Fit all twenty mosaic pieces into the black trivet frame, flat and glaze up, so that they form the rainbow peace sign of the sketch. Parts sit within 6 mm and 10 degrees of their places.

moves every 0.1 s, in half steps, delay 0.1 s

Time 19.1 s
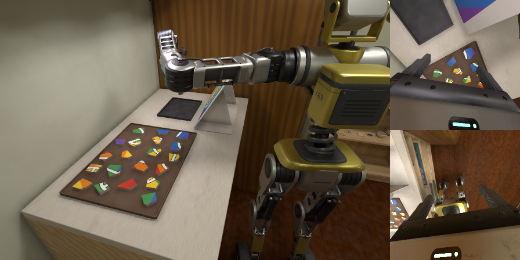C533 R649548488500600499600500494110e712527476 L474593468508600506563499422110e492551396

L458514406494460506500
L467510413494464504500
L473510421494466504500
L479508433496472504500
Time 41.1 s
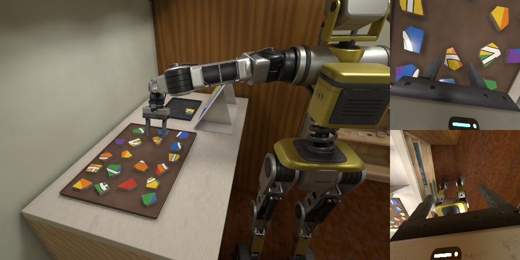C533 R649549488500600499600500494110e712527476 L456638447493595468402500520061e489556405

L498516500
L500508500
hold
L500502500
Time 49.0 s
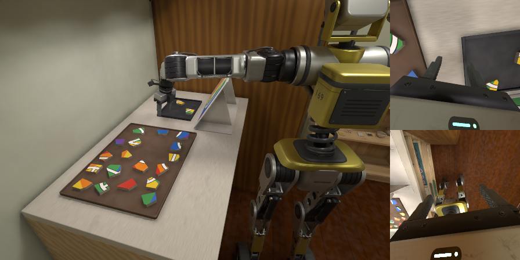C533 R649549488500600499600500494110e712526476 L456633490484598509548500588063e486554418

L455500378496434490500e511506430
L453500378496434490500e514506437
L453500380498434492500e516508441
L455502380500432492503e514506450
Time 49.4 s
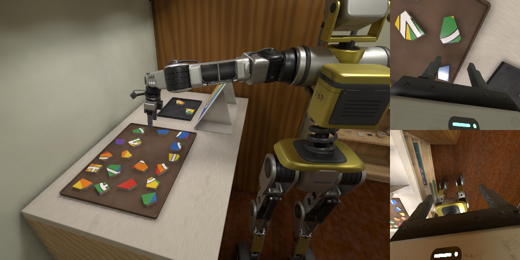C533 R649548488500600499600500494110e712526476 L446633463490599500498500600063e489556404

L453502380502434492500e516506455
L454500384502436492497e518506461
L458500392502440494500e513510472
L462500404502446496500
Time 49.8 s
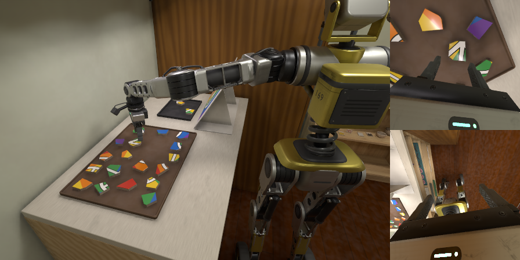C533 R649549488500600499600500494110e712526476 L435633437496600498449500586062e492558395

L471506425502458496500
L480510447502470498500
L487510471502484498500
L494510488500492500500
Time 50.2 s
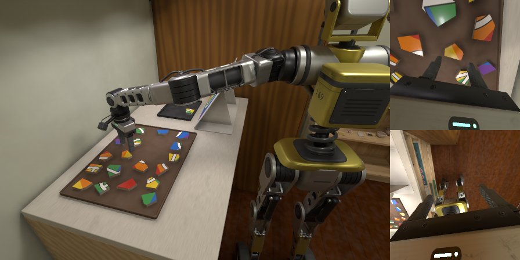C533 R649549488500600499600500494110e712526476 L429635422500600500427500568062e493559394

L498506496500498500500
hold
hold
hold
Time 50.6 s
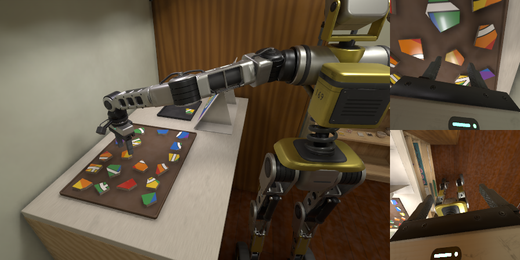C533 R649549488500600499600500494110e712526476 L429636421500600500425500567062e493560395

hold
L498506500
L498514500
L500520500
L500520500
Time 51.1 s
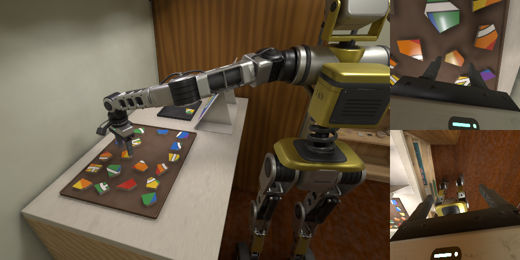C533 R649549488500600499600500494110e712526476 L429638421500600500425500567062e493561396

L500516500
L500510500
hold
hold
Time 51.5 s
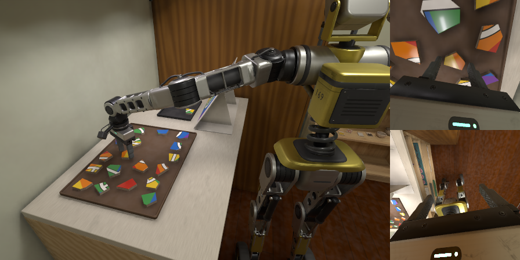C533 R649549488500600499600500494110e712526476 L429641421500600500425500567062e493562396

L500500500500500500479
hold
hold
hold
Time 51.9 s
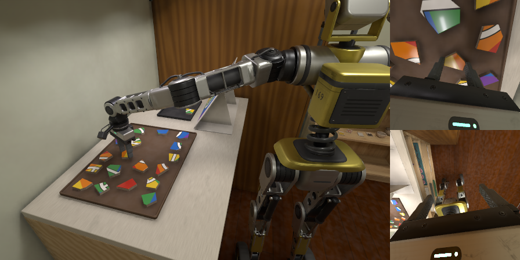C533 R649549488500600499600500494110e712526476 L429641421500600500425500567048e493562396

L500498500
L500490500
L500480500500500500490
L500474500
L500472500
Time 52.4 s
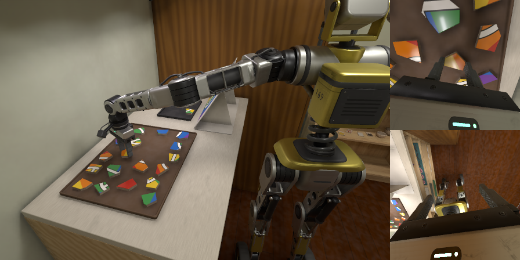C533 R649549488500600499600500494110e712526476 L429638421500600500425500567048e493560395

L500482500
hold
L500500500
hold
hold
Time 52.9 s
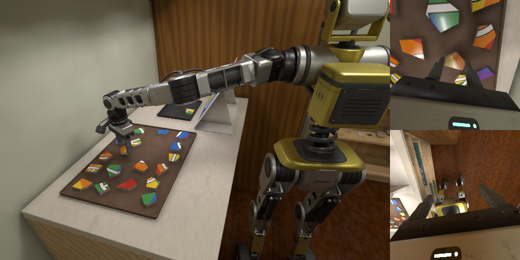C533 R649549488500600499600500494110e712526476 L429635421500600500425500567048e493559395

hold
L502500504500502500500
L506500510500506500500
L513498525500514500500e502502496
L522498543500524500500e502502496
L533498569500538500500e498496504
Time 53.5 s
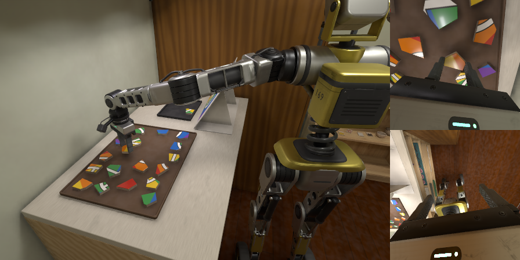C533 R649549488500600499600500494110e712526476 L431635425500600500431500572048e493559394

L544498592500552500500e493492514
L552498608500562500500e489492524
L558498616500566500500e485496535
L559496620500568500500e482496547
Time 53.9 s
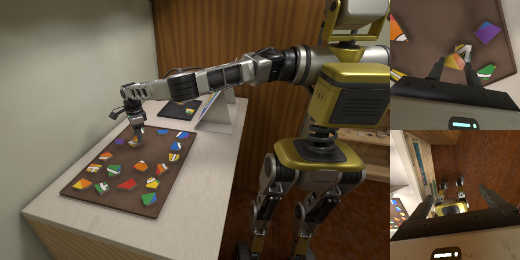C533 R649549488500600499600500494110e712527476 L441635446500600500467500594048e491558399

L559496622500570498500e480492563
L561498620500570498500e481492569
L561498622500570500500e483488581
L559500620500568500500e489490590
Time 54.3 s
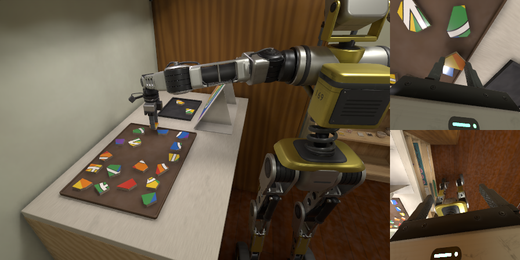C533 R649549488500600499600500494110e712526476 L455634473500600500520500598048e487555415

L559500620500568500500
L557498622502570500500
L559500620500570498500
L559500620500568498500
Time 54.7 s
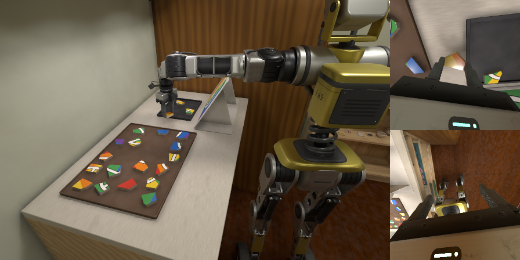C533 R649548488500600499600500494110e712526476 L468634500500600500568500573048e487552439

L557500620502568500500
L554500612502564500500
L548500598500556500500
L537504575500544500500
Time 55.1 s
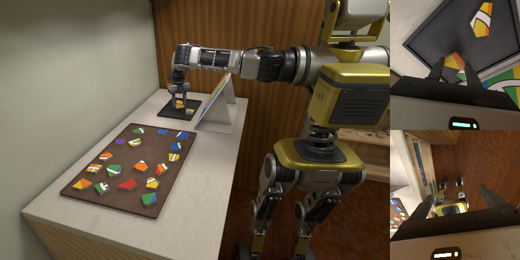C533 R649549488500600499600500494110e712526476 L481634525500600499595500532048e496552463

L526510553502530500500
L515512529502518500500
L507510514
L502506506500502500500
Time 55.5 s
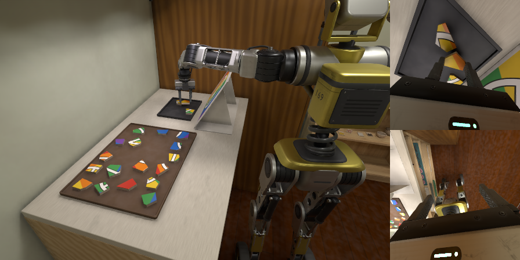C533 R649549488500600499600500494110e712526476 L486636535500600500599500512048e502555470

hold
hold
hold
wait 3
L500504498
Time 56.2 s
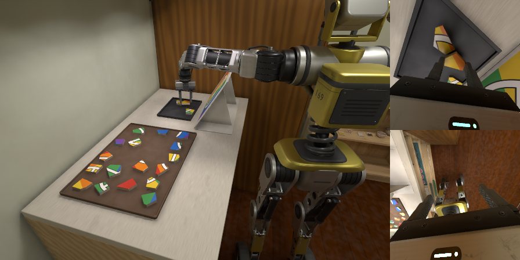C533 R649549488500600499600500494110e712526476 L487637536500600499599500511048e502555471

L500508498502500502500
L500512500
L500512500500500500500
L500510500
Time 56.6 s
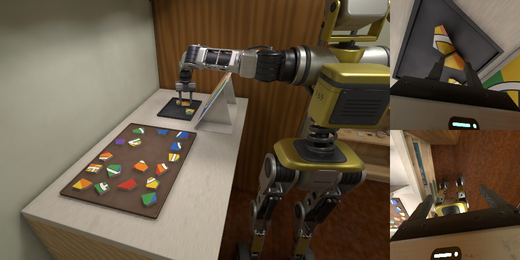C533 R649549488500600499600500494110e712526476 L487639536500600500599500511048e502556471

hold
L500500502
hold
hold
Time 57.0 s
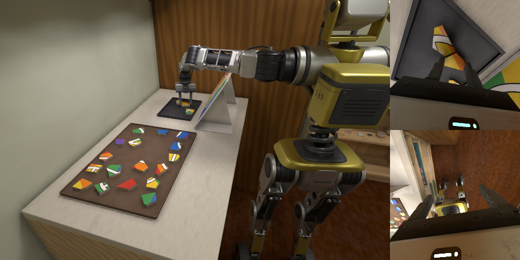C533 R649549488500600499600500494110e712526476 L486639536500600500599500511048e502556471

hold
L500500500500500500514
L500500500500500500506
hold
hold
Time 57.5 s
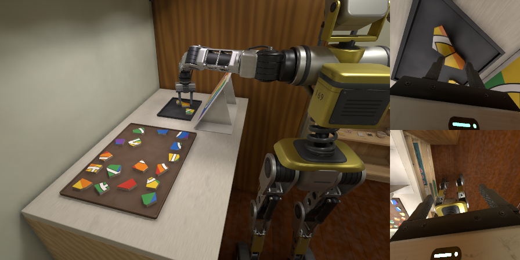C533 R649549488500600499600500494110e712526476 L486639536500600500599500511054e502556471

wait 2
L498494496
L494486492502500500504
L485478479504496500500
L473474463506492500500
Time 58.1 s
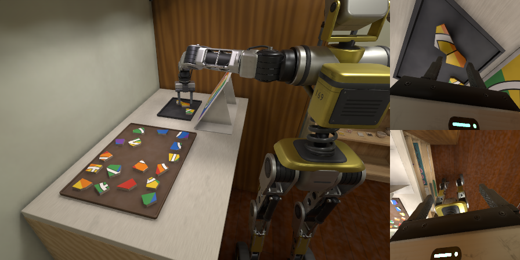C533 R649549488500600499600500494110e712526476 L485637534499600502599500512058e499554467

L458480438508488500500e453474424
L447488418510486502500
L436494403512482502500
L428498393512480502500
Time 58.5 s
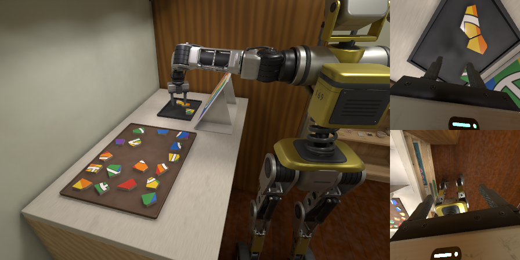C533 R649549488500600499600500494110e712526476 L473633517497600509597501523058e489551446

L426500389512480502500
L426498389514480505504
L424498389514480505500
L424500389514480507500e512520390
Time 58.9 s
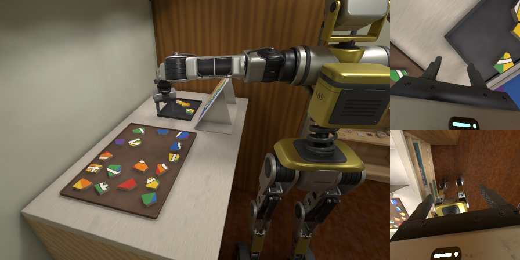C533 R649549488500600499600500494110e712526476 L457633492492598519592500538062e486554419

L424500389514480509500e520520397
L426500389516480507500e526518407
L424498389514480509500e529516419
L424498389514480509503e529516433
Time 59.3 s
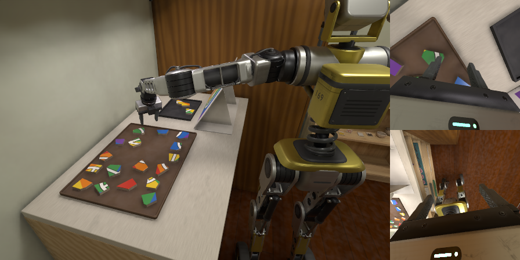C533 R649548488500600499600500494110e712526476 L440633467483594528585500552062e491559398

L424498387514480509500e528518443
L424498387512478510496e528522453
L424498389510478510500e521524469
L426500389510480508500e515524483
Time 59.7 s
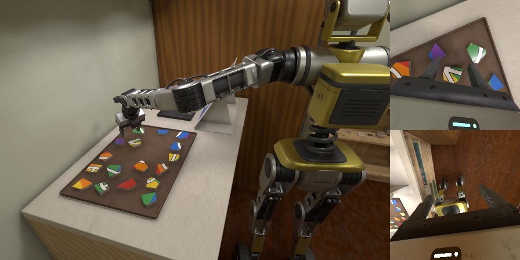C533 R649548488500600499600500494110e712526476 L422632442471590533576500565061e497563387

L432500397508482508500e508526494
L439500410508484508500
L453504430506486508500
L466508451504490506500
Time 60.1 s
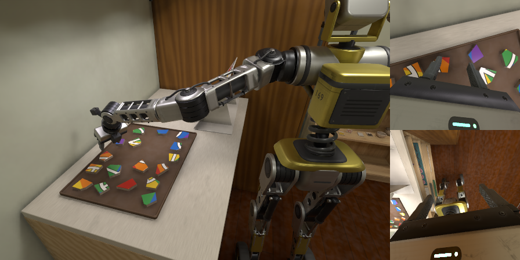C533 R649549488500600499600500494110e712526476 L409633422462586534567500574061e498569388

L479508473
L490508488502498502500
hold
hold
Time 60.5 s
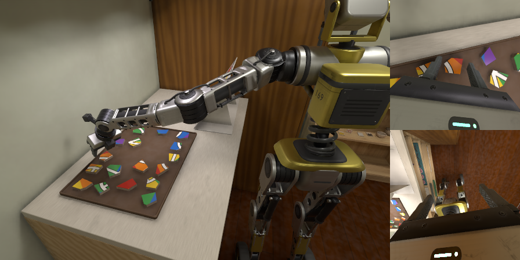C533 R649549488500600499600500494110e712526476 L406634418460585535565499576061e498571390

hold
hold
hold
L498508500
L498516502
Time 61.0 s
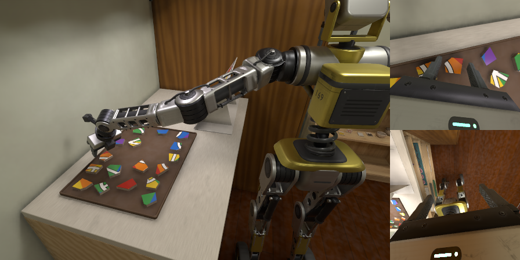C533 R649549488500600499600500494110e712526476 L406635418460585535565500576061e498571390

L498522502
L500524502
L500518500
L500510500
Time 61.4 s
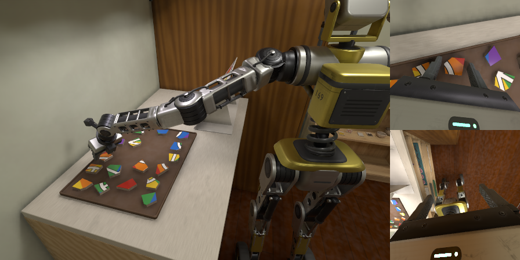C533 R649549488500600499600500494110e712526476 L406640418460585535566500576061e497574392

hold
hold
L500500500500500500479
hold
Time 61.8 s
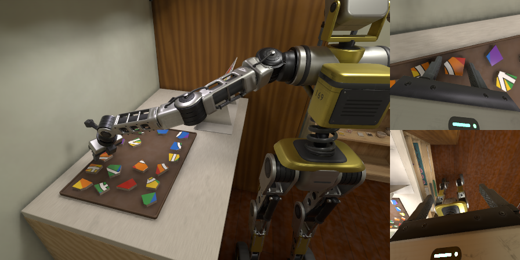C533 R649549488500600499600500494110e712526476 L406640418460585535565500576049e497574393

hold
hold
L500498500
L500490500
L500482500500498500490
